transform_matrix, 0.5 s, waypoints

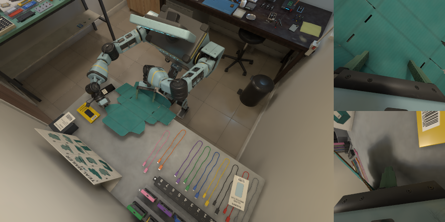R 713 -87 879, 20 71 -67, -1 -69 -73, 0. L 470 9 869, 62 23 -75, 48 -87 14, 110. Base. Camera 840 504 1883, -34 -27 -90, -61 79 -1
right matrix: 0.979 -0.007 0.205 0.713 -0.153 -0.686 0.711 -0.087 0.135 -0.727 -0.673 0.879; gripper: 0.000
left matrix: 0.619 0.480 0.622 0.470 0.446 -0.866 0.225 0.009 0.647 0.138 -0.750 0.869; gripper: 0.110
base: 0.000 0.000 0.000

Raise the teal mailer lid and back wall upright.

right matrix: 0.987 -0.001 0.163 0.710 -0.123 -0.658 0.743 -0.081 0.106 -0.753 -0.649 0.901
left matrix: 0.767 0.496 0.407 0.476 0.441 -0.868 0.226 0.011 0.465 0.007 -0.885 0.861
